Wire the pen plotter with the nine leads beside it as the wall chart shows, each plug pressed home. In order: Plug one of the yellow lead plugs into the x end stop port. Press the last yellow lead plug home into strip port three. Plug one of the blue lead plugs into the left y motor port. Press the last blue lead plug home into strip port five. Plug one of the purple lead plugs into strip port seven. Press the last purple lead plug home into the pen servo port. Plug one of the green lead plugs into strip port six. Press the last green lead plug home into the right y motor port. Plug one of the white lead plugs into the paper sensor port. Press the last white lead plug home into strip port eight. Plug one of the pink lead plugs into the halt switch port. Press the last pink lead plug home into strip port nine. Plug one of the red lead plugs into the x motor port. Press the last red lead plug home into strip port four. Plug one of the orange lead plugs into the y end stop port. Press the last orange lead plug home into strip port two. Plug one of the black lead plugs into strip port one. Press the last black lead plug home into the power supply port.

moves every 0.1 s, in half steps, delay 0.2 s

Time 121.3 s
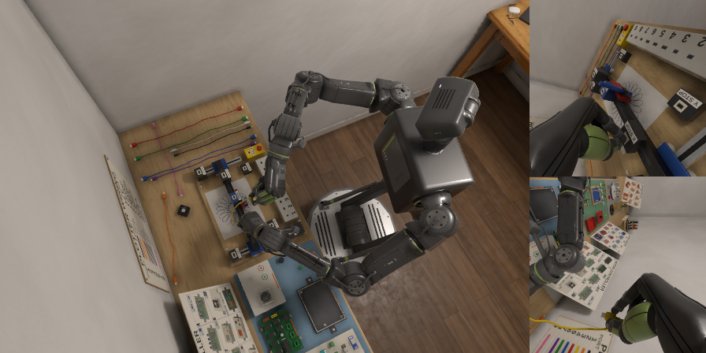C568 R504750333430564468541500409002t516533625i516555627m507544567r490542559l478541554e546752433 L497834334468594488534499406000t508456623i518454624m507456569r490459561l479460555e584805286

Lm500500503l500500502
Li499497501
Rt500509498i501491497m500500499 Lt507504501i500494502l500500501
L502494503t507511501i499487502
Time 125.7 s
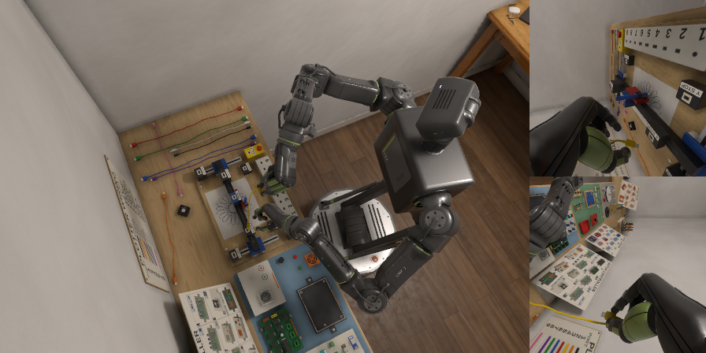C568 R509734335430564468541500409001t517534625i516556627m507544566r490542558l479541553e549742432 L505820336427566480522496403016t515475624i515431626m507456574r491459566l479461559e597807274

L486506504462504490500
L487504505467502492500
L486502504475502494500
L489502502481502495500
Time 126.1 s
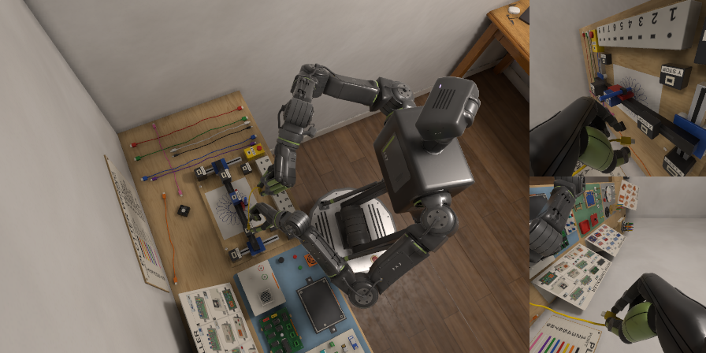C568 R509735335430564468541500409001t518534625i516556627m507544566r490542558l479541553e549742432 L500823336430563468515470406016t515475624i515431626m507456574r491459566l479461559e589802277

L493500500
hold
hold
hold
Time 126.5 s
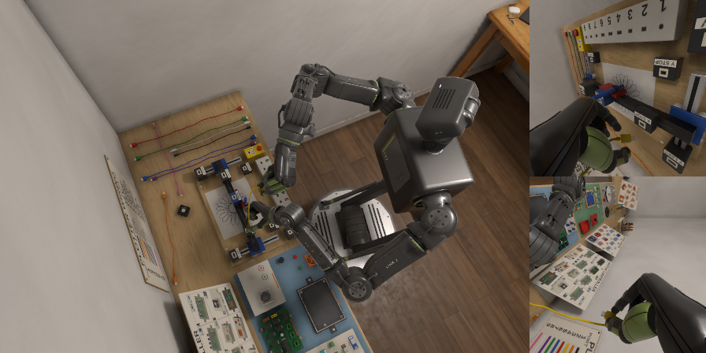C568 R509734335430564468541500409001t518534625i516556627m507544566r490542558l479541553e549742432 L498824335431561462513459410016t515475624i515431626m507456574r491459566l479461559e584799282

Rt500509498
hold
L504498500498504501500
L507498500497508502500
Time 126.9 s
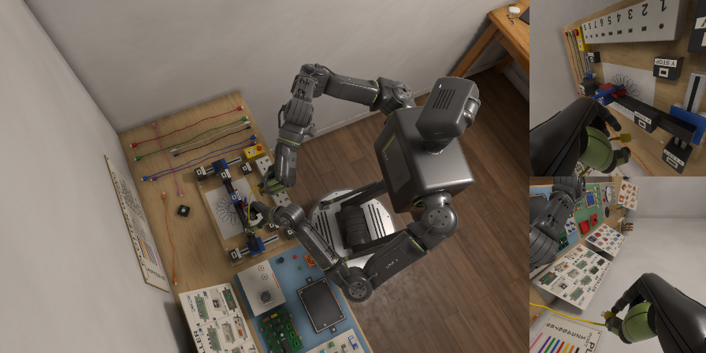C568 R509734335430564468541500409001t517534625i516556627m507544566r490542558l479541553e549742432 L498824335431562462513459410016t515475624i515431626m507456574r491459566l479461559e584799282

L507498500497512502500
L507498500497512502500
L506498499496512505500
L504500500498510504500
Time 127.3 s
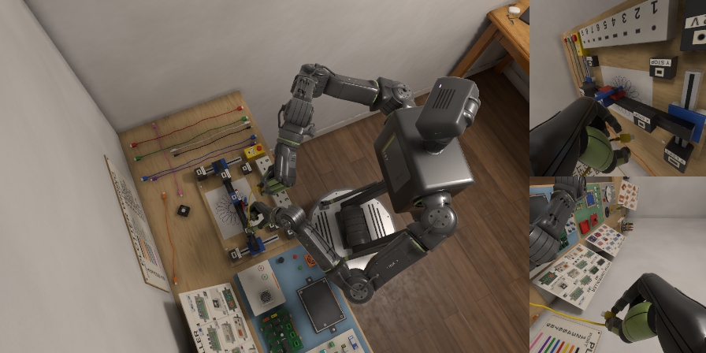C568 R509734335430564468541500409001t517534625i516556627m507544566r490542558l479541553e549742432 L498824335428560465508458410016t515475624i515431626m507456574r490459566l479461559e584799280

Rt499509498
L503498501
hold
Lt500495500i500507500
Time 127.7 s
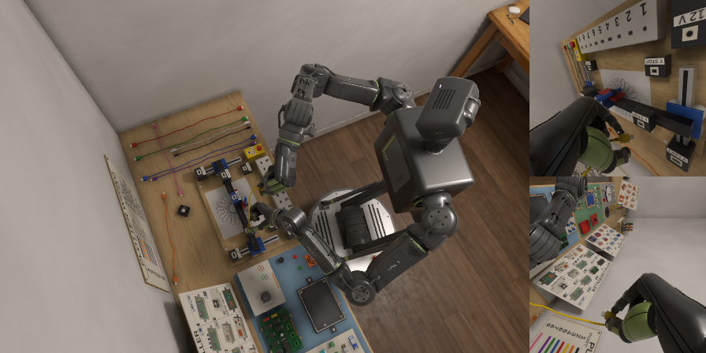C568 R509734335430564468541500409001t517534625i516556627m507544566r490542558l479541553e549742432 L499824335425558468504456410016t515475624i515431626m507456574r490459566l479461559e586799279

hold
Lt501495500i501507500
Lt500495500i501507500
Lt500496500i501507500
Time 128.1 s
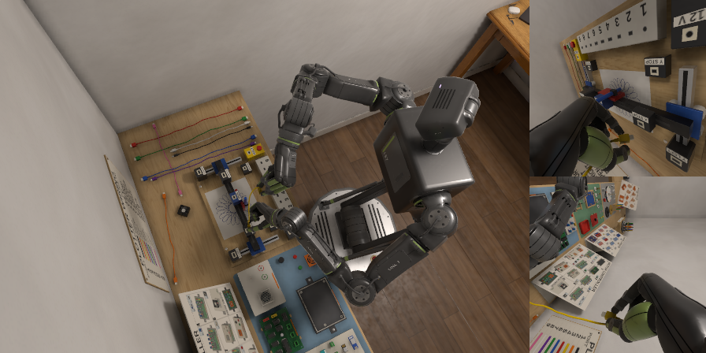C568 R509734335430564468541500409001t516534625i516556627m507544566r490542558l479541553e549742432 L499824335425558468504456410009t515471624i515437626m507456574r491459566l479461559e586799279

Lt500496500i501507500
Lt500495500i501507499
Lt501496499i501506498
Lt501491497i501510496m500500498r500500498l500500499
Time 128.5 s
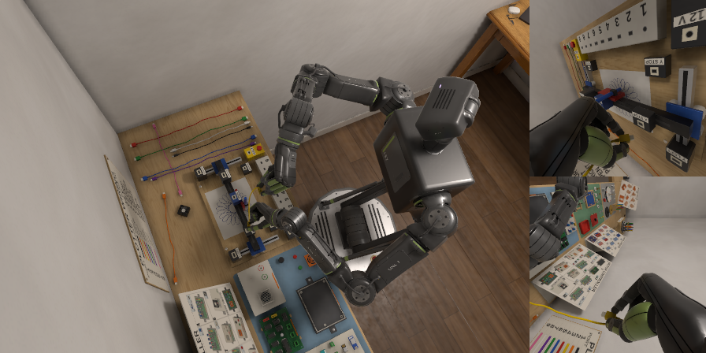C568 R509734335430564468541500409001t516534625i516556627m507544566r490542558l479541553e549742432 L499824335425558468504456410003t515467625i516443627m507456574r491459566l479461559e586799279

Lt501485495i502515494m500500497r500500497l501500497
Lt501484494
Li503515495m500500497r499500497
Li503515494m500500497r499500497l500500498
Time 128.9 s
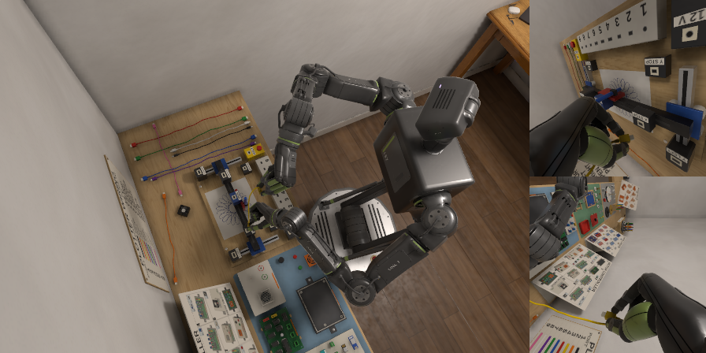C568 R509734335430564468541500409001t516534625i516556627m507544566r490542558l479541553e549742432 L499824335425558468504456410001t515467624i516445626m507456572r491459563l479461557e586799279

Li503516494m500500497l500500498
Lt502486496m500500497r500500497l500500498
Lm500500497l500499498
hold
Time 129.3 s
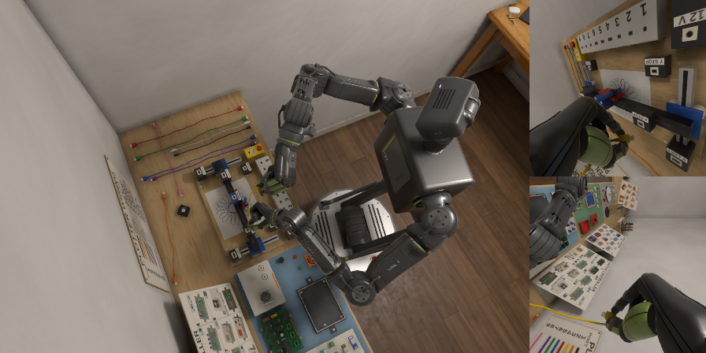C568 R509734335430564468541500409001t516534625i516556627m507544566r490542558l479541553e549742432 L499824335425558468504456410001t514466624i517445626m507456568r490460560l479461555e586799279

Lt501492498i500508497m500500499l500500499
Lt500500499i501500500m500500502r500500501l500501501
Lt500502500i500498500m500500502
Lt500504500i500496500
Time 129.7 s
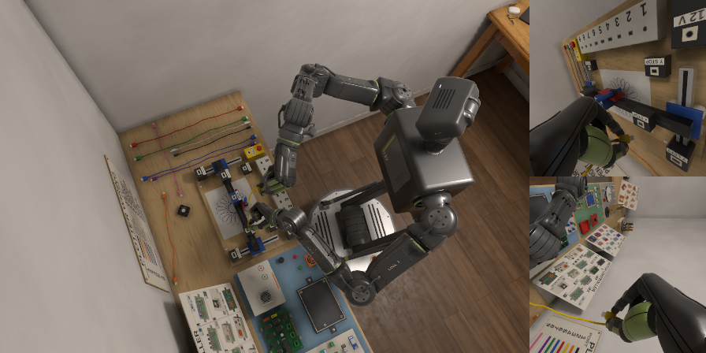C568 R509734335430564468541500409001t516534625i516556627m507544566r490542558l479541553e549742432 L499824335425558468504456410001t514466624i516444626m507456566r490460559l478460553e586799279

Lt500503500
hold
Lt500499500i499496500m500500502r500500502l501500502
Lt501498500m500501504l501501502
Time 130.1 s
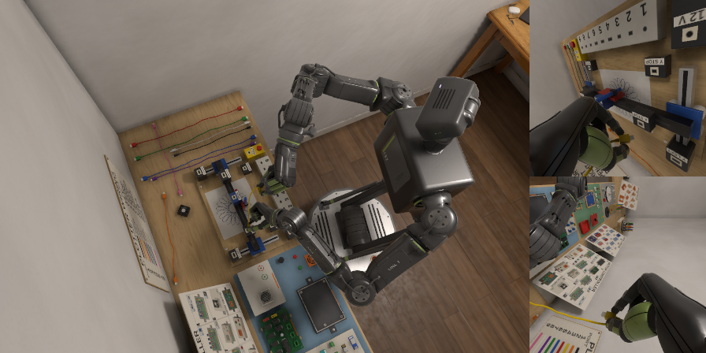C568 R509734335430564468541500409001t516534625i516556627m507544566r490542558l479541553e549742432 L499824335425558468504456410007t514470624i516441626m507456568r490460560l478461554e586799279

L500494504500498496500i500498499l501501503
L498490508499494487500i500500499m500501503r500500502l500500502
L496486509500492481500m500500502r500500502l500500502
L494484510499490479500i499500500m500500502r500500502
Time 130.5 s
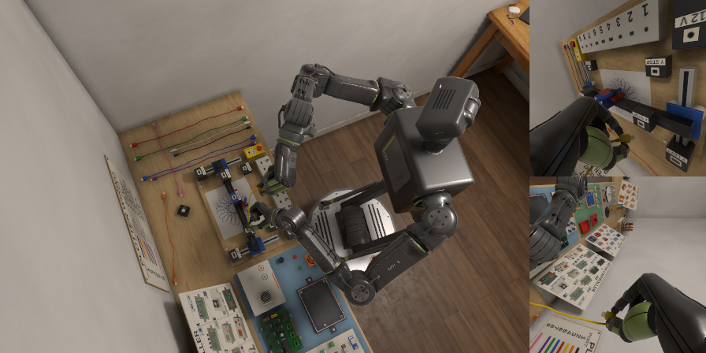C568 R509734335430564468541500409001t516534625i516556627m507544566r490542558l479541553e549742432 L499824335427560467504456410006t515469624i516438625m507457572r490460562l479462557e585798279

L496486509500492484500r500500502l500500502
Lr500500502
L503498501501498497500r500500502
hold
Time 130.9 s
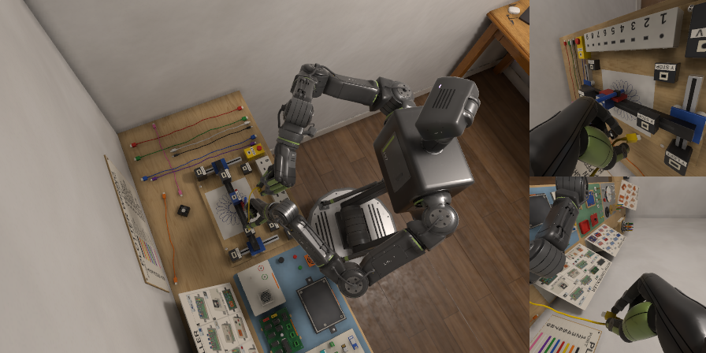C568 R509734335430564468541500409001t516534625i516556627m507544566r490542558l479541553e549742432 L498822337437569463504456410006t515468624i515438625m507457574r490460564l478462559e579794284

hold
Lt500496500i500504500
hold
Lt500496500i501504500
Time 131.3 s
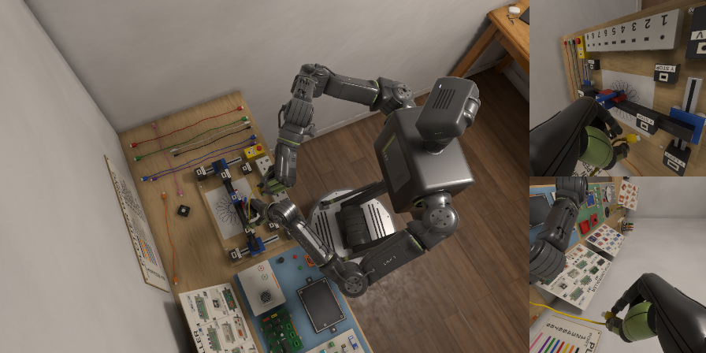C568 R509734335430564468541500409001t516534625i516556627m507544566r490542558l479541553e549742432 L498822337438569463504456410006t515468624i515438625m507457574r490460566l478461560e579794285

Lt500496500i501505500
Lt500496500
Lt500496500i500504500
Lt500496500i500505500
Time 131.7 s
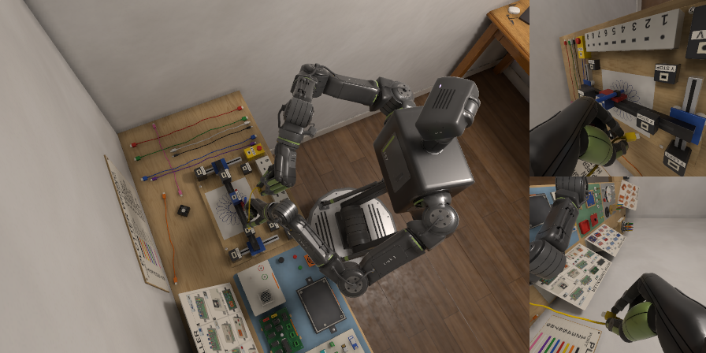C568 R509734335430564468541500409001t516534625i516556627m507544566r490542558l479541553e549742432 L498822337438569463504456410000t515463624i516444626m507457574r490460566l478461560e579794285

Lt500496500
Lt500495500i501506499
Lt500493499i501507498
Lt500493499i501506498
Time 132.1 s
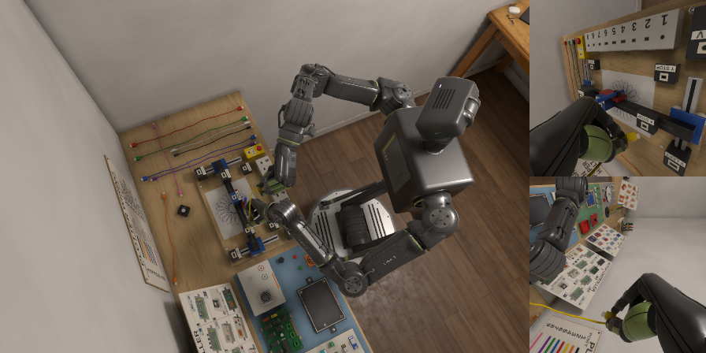C568 R509734335430564468541500409001t516534625i516556627m507544566r490542558l479541553e549742432 L498822337438569463504456410000t515461625i516447626m507457574r490460566l478461560e579794285

Lt500496499i501504499
Lt501492497i502508497m500500499r500500499l501499499
Li501508498m500500497r500500497l501500497
Lt501493498i501507498
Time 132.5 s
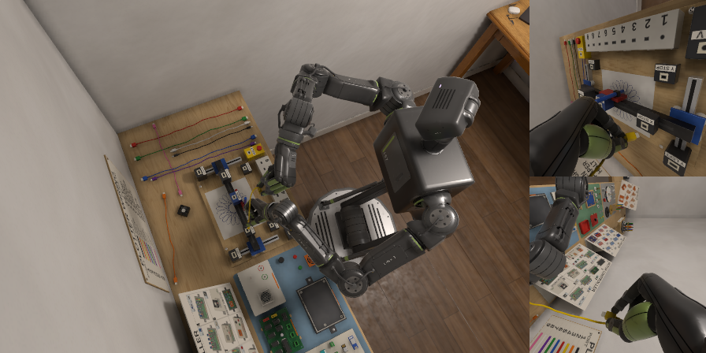C568 R509734335430564468541500409001t516534625i516556627m507544566r490542558l479541553e549742432 L498822337438569463504456410000t515460625i517447626m507457574r490460566l478461560e579794285

Lt500494498m500500497r500500497l500500497
Lm500500497r500499498
Lr500499498
Lm500499498l500499499
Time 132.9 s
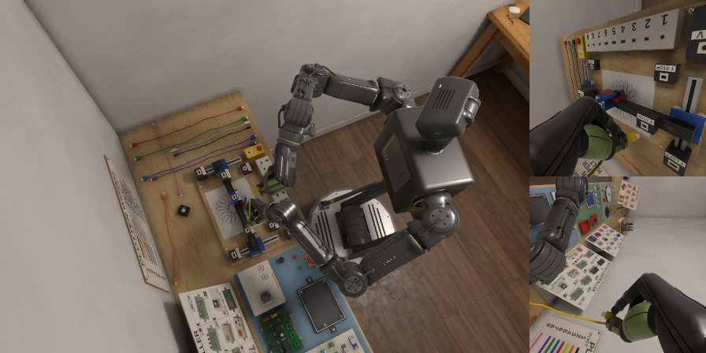C568 R509734335430564468541500409001t516534625i516556627m507544566r490542558l479541553e549742432 L498822337438569463504456410000t515460625i517448626m507457571r490460563l479461556e579794285

hold
R503500501 L503498501501498502500
R503504501 L502500499506496503500
R503510501 L501500497509494504500
R502510499 L501502497512490505500
R502510499 L501502497515488505500
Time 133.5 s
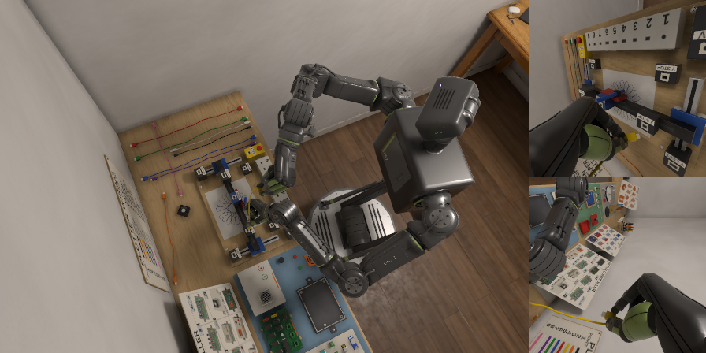C568 R509735335430564468541500409001t516534625i516556627m507544566r490542558l479541553e548742432 L498822337438569464505457410000t515460625i517448626m507456568r490459561l478460555e580795284

R502512499 L502504496517486506500
R502512499 L502504496521484508500
R502508499 L501504497522484510500
R502506499 L501504497524484509500
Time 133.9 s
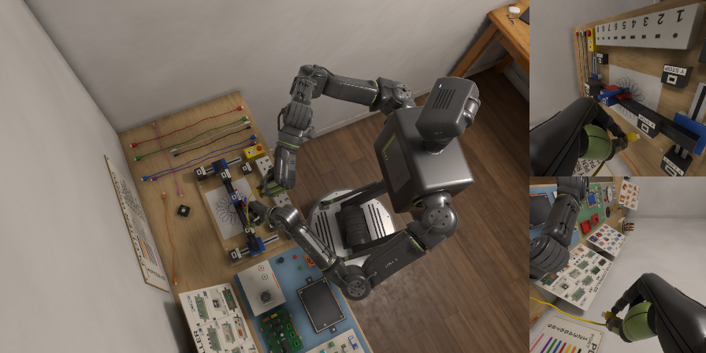C568 R509738335430564468541500409001t516534625i516556627m507544566r490542558l479541553e548744432 L498823336438571466515468406000t515460625i517448626m507456568r490459561l478460555e583798282

R502506499 L501506497524482509500
R501506497 L501506497521482508500
R502504499 L501504497520484507500
R502504499 L501502497518488508500
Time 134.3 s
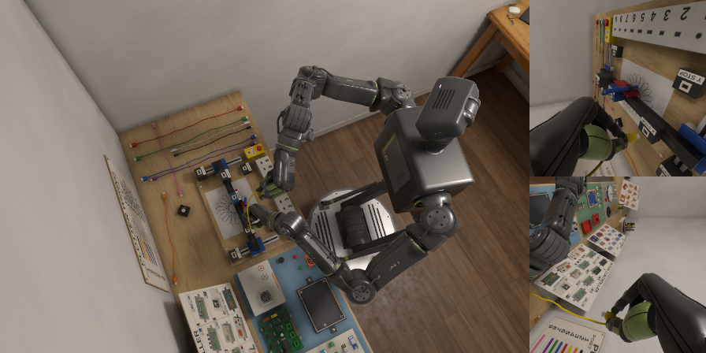C568 R509740334430564468541500409001t516534625i516556627m507544566r490542558l479541553e548745432 L497824336437572471528486405000t515460625i517448626m507456568r490459561l478460555e588804280

L503502498516490507500
R502502499 L502502499512490505500
L503502501509492504500
R501500502 L501500502506494503500
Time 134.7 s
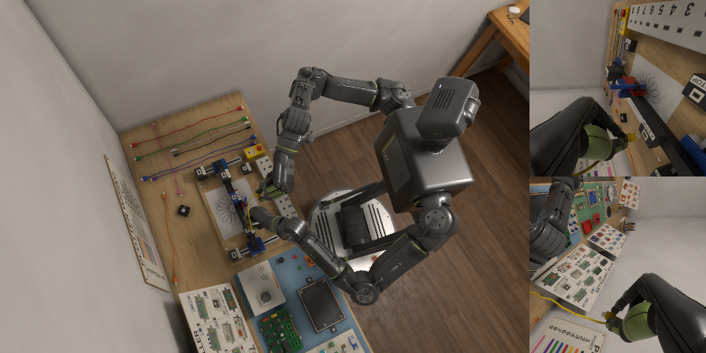C568 R508741333430564468541500409001t516534625i516556627m507544566r490542558l479541553e547746432 L497826335436573475538501407000t515460625i517448626m507456568r490459561l478460555e592809279

hold
hold
hold
hold
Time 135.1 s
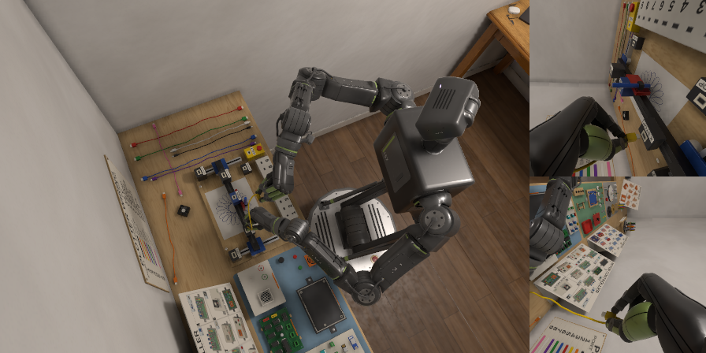C568 R508742333430564468541500409001t516534625i516556627m507544566r490542558l479541553e547746432 L497826335436573476542507410000t515460625i517448626m507456568r490459561l478460555e594811280

hold
R503502501 L503502501
R503506501 L501506502499500498500
R501508502 L501508502
R501506502 L501504502497498499500
hold
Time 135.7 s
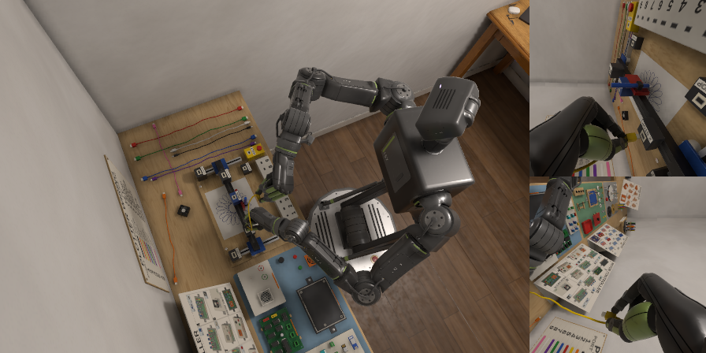C568 R508742333430564468541500409001t516534625i516556627m507544566r490542558l479541553e547747432 L497827335436573475542506409000t515460625i517448626m507456568r490459561l478460555e594811280

hold
R504498502
hold
hold
L501500502
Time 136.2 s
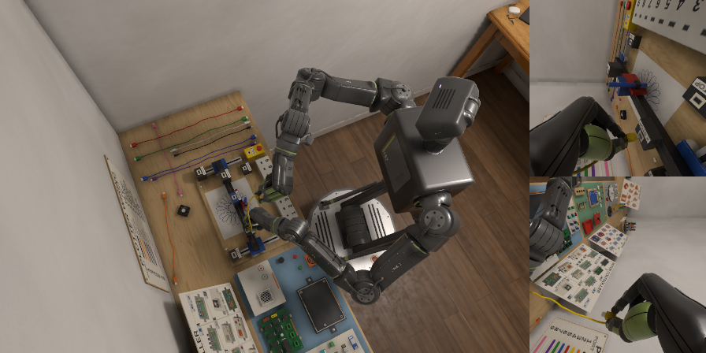C568 R508744333430564468541500409001t516534625i516556627m507544566r490542558l479541553e547747432 L497828335437573474543505410000t515460625i517448626m507456568r490459561l478460555e594811280

L501502502501498502500
L503504501
L503504501501498502500
L503504501504496502500
L503506501505496501500
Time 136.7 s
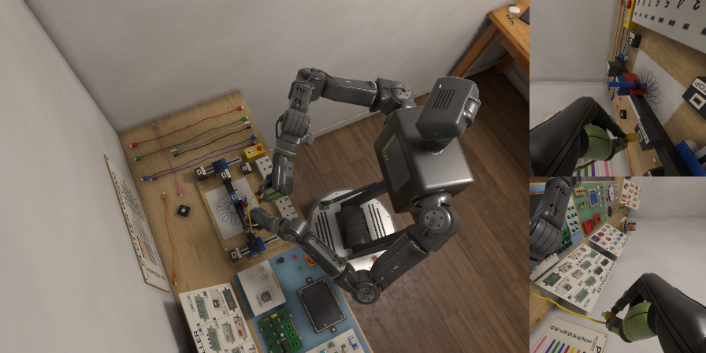C568 R508744333430564468541500409001t516534625i516556627m507544566r490542558l479541553e547747432 L497829335437573474544506410000t515460625i517448626m507456568r490459561l478460555e594812281

L503506501503496501500
Li501507498
L503504501t501492498r500500499
Lt501491497i501508497m500500499r500499498l500500499
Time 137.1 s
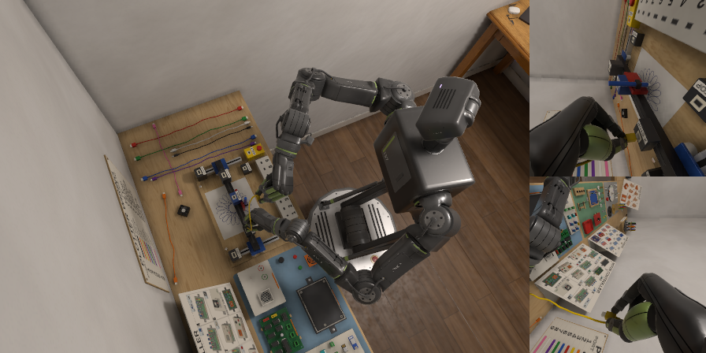C568 R508744333430564468541500409001t516534625i516556627m507544566r490542558l479541553e547747432 L497829334436572474546509412000t515460625i517448626m507456568r490459561l478460555e595814281

Lt501490497i501510497m500500498l500499498
L503506501504498495500m500500497r500499498
L502508499508496490500r499499498l500499498
L502510499511494487500m500500498r499499498
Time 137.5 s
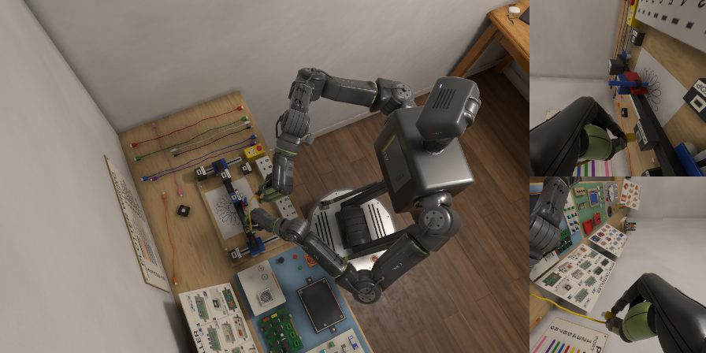C568 R508744333430564468541500409001t516534625i516556627m507544566r490542558l479541553e547748432 L497829334436572474546509412000t515459625i517448626m507456567r490458560l478460554e595814281

L502514499511494487500
L502516499509492492500t502491497r500500499
L503518501507492496500m500499499
L504518500l501500499
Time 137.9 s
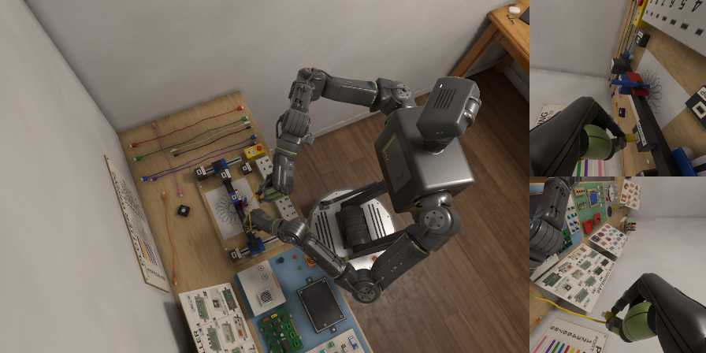C568 R508744333430564468541500409001t516534625i516556627m507544566r490542558l479541553e547747432 L497830334442578477550512414000t513458624i516448626m507456565r490457557l478459552e594813282

hold
hold
hold
L506520499501498497500t504489496i503515495
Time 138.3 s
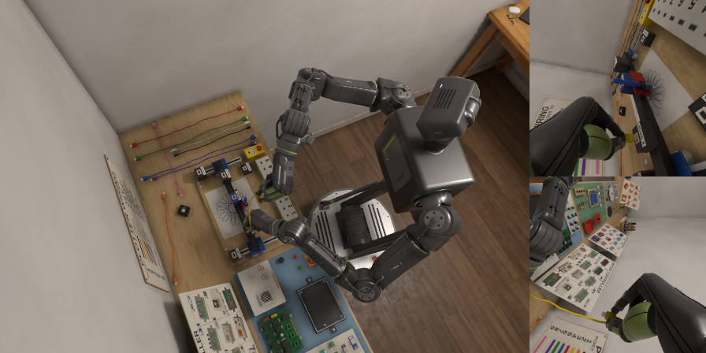C568 R508744333430564468541500409001t516534625i516556627m507544566r490542558l479541553e547748432 L497830334443579478553515416000t513457624i516447626m507455564r490458557l478459552e595814282

L506522499501496497500t504488496r500499499
L508524498503494498500i503516494m500500499
L508526498503492498500l500499500
L509528495502492496500t503489496
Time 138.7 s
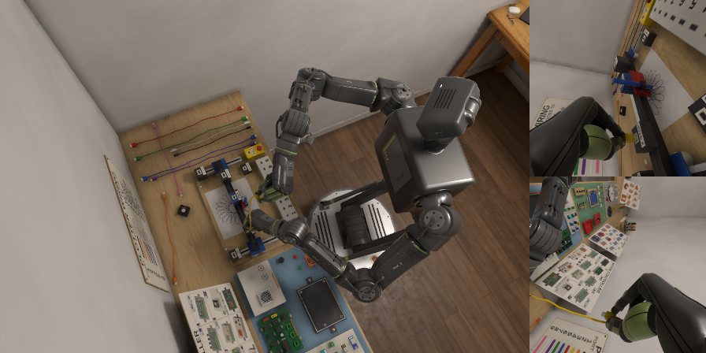C568 R508744333430564468541500409001t516534625i516556627m507544566r490542558l479541553e547748432 L497830334442579478554516417000t513456624i518448626m507455564r490457557l479459551e595815282

L508530493502494496500
L508530493
L507530496
L503530494
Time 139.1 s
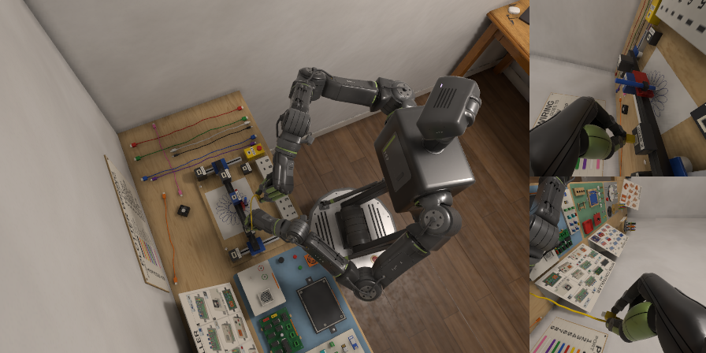C568 R508743334430564468541500409001t516534625i516556627m507544566r490542558l479541553e547748432 L497830335442578478557520420000t513455624i520448626m507455563r490457556l478458551e597817283

L500530493
L503530494
L509530495
L508530493
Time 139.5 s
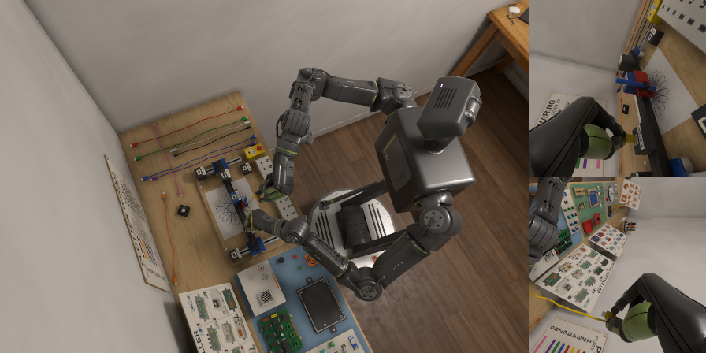C568 R508744333430564468541500409001t516534625i516556627m507544566r490542558l479541553e547748432 L497830334441578479557521421000t513455624i520448626m507455563r490457556l478458551e597817283

L502530492
L503524494
L507524496
L510524497
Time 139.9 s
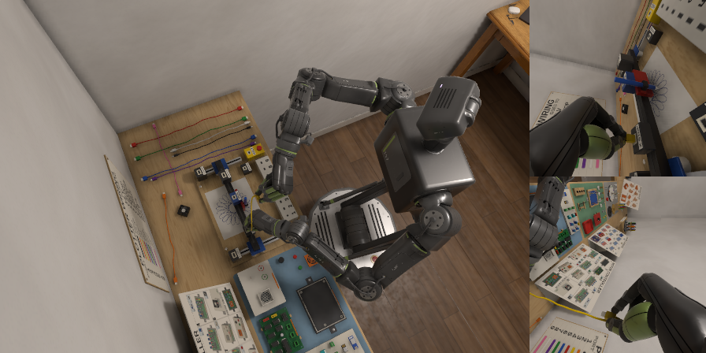C568 R508744333430564468541500409001t516534625i516556627m507544566r490542558l479541553e547748432 L497831334442578478557521421000t514455624i520448626m507455563r490457556l478458551e597817283

hold
hold
hold
L504516500
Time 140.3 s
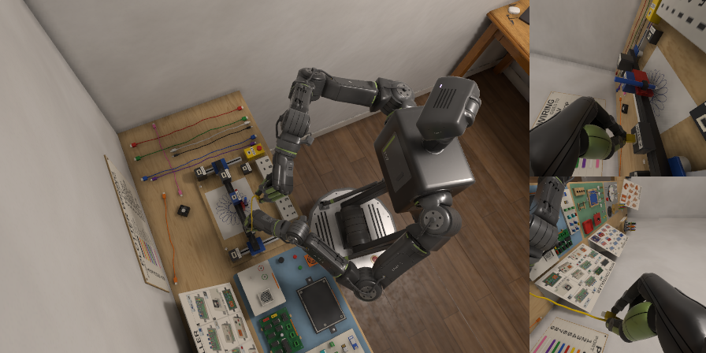C568 R508744333430564468541500409001t516534625i516556627m507544566r490542558l479541553e547748432 L497831334442578478557521421000t514455624i520448626m507455563r490457556l478458551e597817283

L504510502
L503506505t502495498i498510496m500501503r500501501l501501501
L503502505t502505500i497500499m500502507r500501504l501501503
L503500505t502511501i497491500m500501507r500504507l500502504
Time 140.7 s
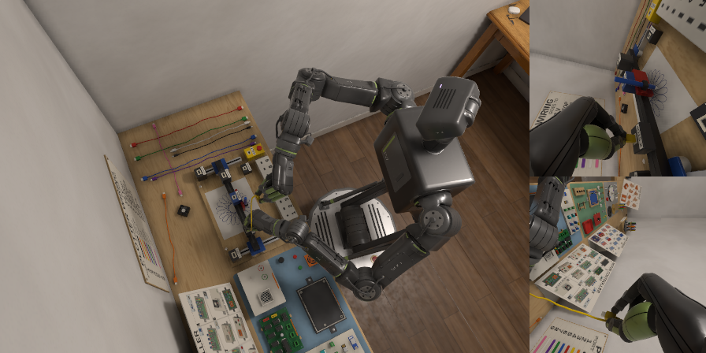C568 R508744333430564468541500409001t516534625i516556627m507544566r490542558l479541553e547748432 L497831334443579478558520421000t514456624i520449626m507455563r490457556l478458551e597817283

R505498504 L505494504t503512501i497485501m500500506r500502508l501502507
R503502510 L510486508t504511501i497484499m499500506
R501508518 L515474514500500500500t503507500i498488498l500501504
R497512527494500494500 L522464517t501501500i500499499m500500502r500500501
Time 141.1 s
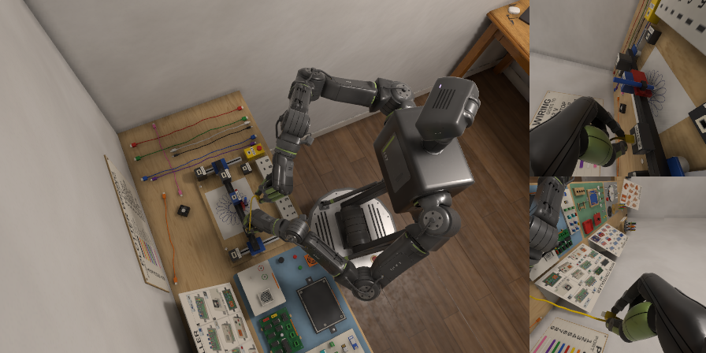C568 R508744333430564468541500409001t516534625i516556627m507544566r490542558l479541553e547747432 L497831335444580478558518421003t514466624i516440626m507456571r490460564l479460557e596817284

R496512528490498487500 L528456520501502502500i500503501m500500501l500500501
R497514530486498480500 L530454519504510507500t499498500
R496514528482498478500e499532533 L530454515505520513500t499504500i500497500
R494514529479498475500e499538533 L527456510509530520500
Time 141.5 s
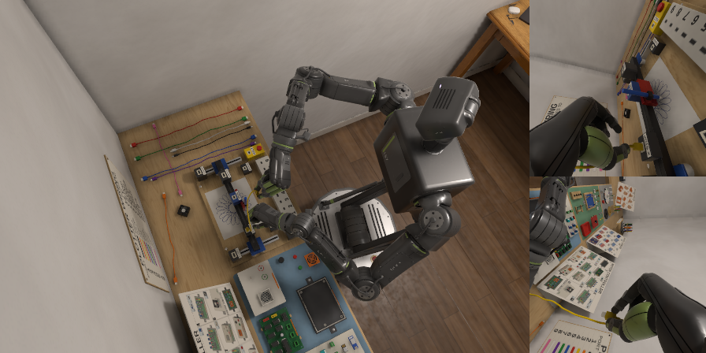C568 R507746338435567464542493410001t516534625i516556627m507544566r490542558l479541553e546751437 L502823339443579479557520420008t516470625i515436625m506457574r490460566l479461560e596816284

R495514531479498473500 L526456508513538525500
R495514531477498469500 L525452504514542527500
R494514529476498470500 L525444499515544529500
R494516529476498470500 L522436494515544529500e523460452
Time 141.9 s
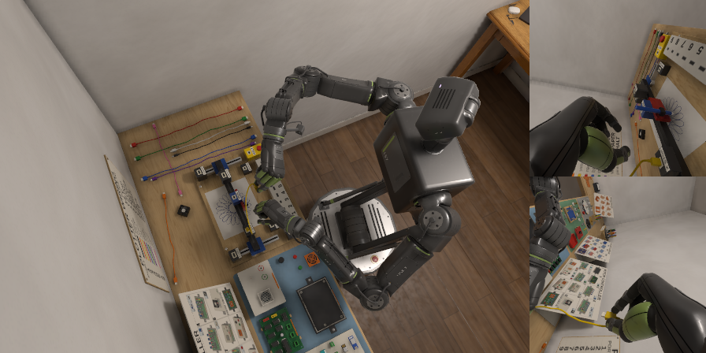C568 R506750344449572453539471413001t516534625i516556627m507544566r490542558l479541553e546759444 L507814342429570500532533411014t515473625i515433625m506456575r490460566l479461560e601814276

R494516529476498470500 L519430489514542527500e516486479
R493516532477498472500 L519420489514540527500e504508502
R493518532479498473500 L522416490515540529500
R495516531480498474500 L522408490515540529500
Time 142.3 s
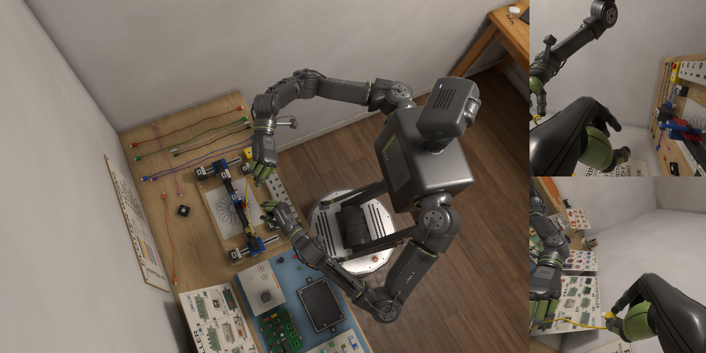C568 R505754349466572439531448421001t516534625i516556627m507544566r490542558l479541553e547770449 L511799341421553530496544410014t515474625i515433625m506456575r490460566l479461560e606807266

R497516530482498478500 L519406489514540527500
R497516527485498483500 L514408492511540526500
R496516525490498487500 L508416498510538524500
R498512524 L501428509510534522500
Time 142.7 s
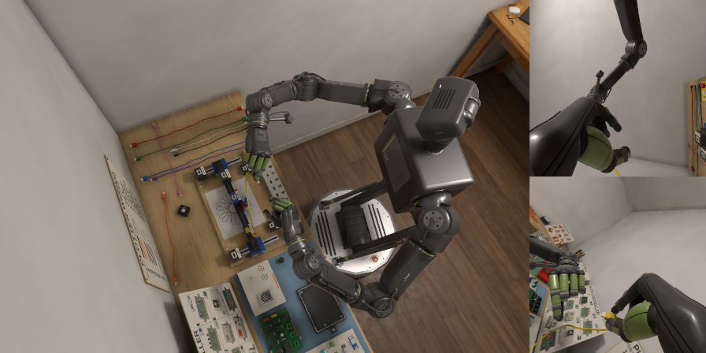C568 R504757355479567429522433429001t516534625i516556627m507544566r490542558l479541553e549779453 L515780339425533557461548422014t515474625i515433625m506456575r490460566l479461560e603810270

R501510521499500498500 L494442517509530520500e442472539
L486458527507524517500e446472539
L481470535506516510500
L479486536503508505500
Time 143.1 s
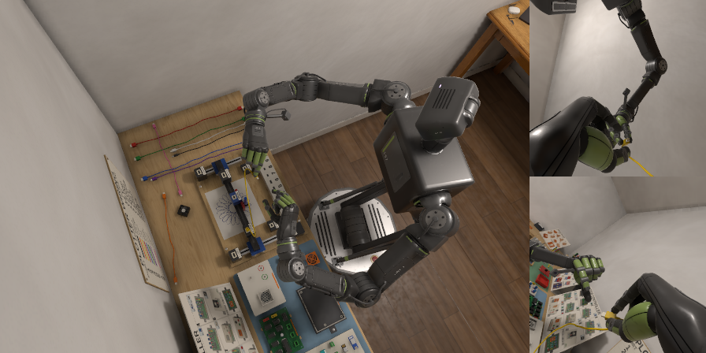C568 R503760360483566427519429432001t516534625i516556627m507544566r490542558l479541553e551784455 L515765342437516576436545438014t515474625i515433625m506456575r490460566l479461560e591806278

R503498501 L482494529
L491498517
hold
hold
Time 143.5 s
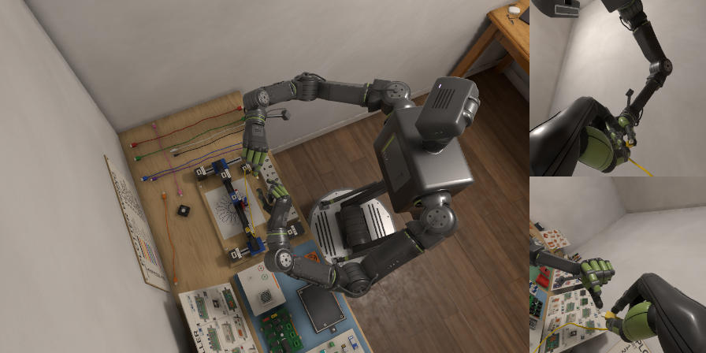C568 R503760360483566427519429432001t516534625i516556627m507544566r490542558l479541553e551784455 L511762349441513580431544442014t515474625i515433625m506456575r490460566l479461560e583802285

hold
hold
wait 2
L503498498
hold
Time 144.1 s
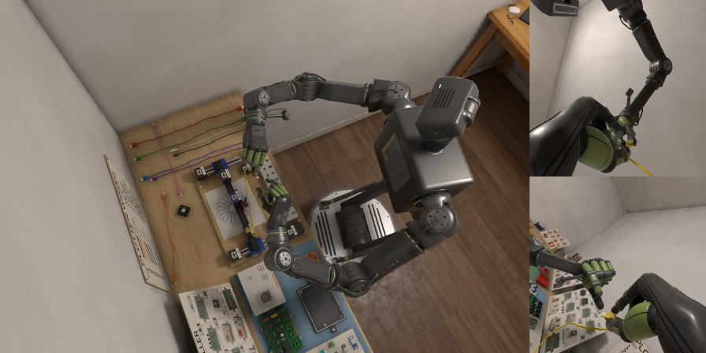C568 R503760360483566427519429432001t516534625i516556627m507544566r490542558l479541553e551784455 L511762349441513580431544442014t515474625i515433625m506456575r490460566l479461560e583802285

hold
hold
L500498504
L496500509499502503500
L492500514498504504500
